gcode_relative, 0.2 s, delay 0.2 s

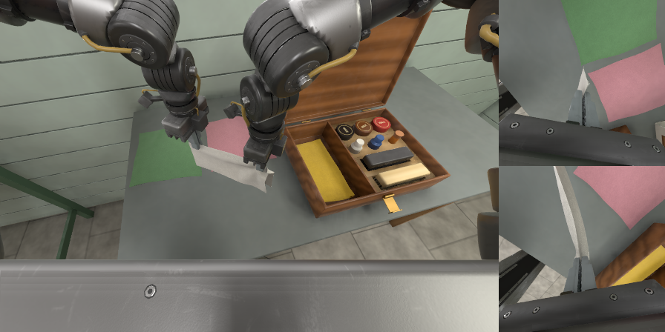R 380 -30 186, 0 0 -100, 92 -39 0, 2. L 451 144 185, 0 1 -100, 92 -39 0, 2. Base. Head 0 57. Camera 120 0 585, 54 0 -84, 0 -100 0

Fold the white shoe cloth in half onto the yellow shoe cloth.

T1 G91 G1 X2.7 Y18.1 Z6.6 A-0.1 B0.0 C-5.7 S1.6
T2 G91 G1 X18.6 Y8.9 Z6.5 A-0.1 B-0.3 C-5.6 S1.9
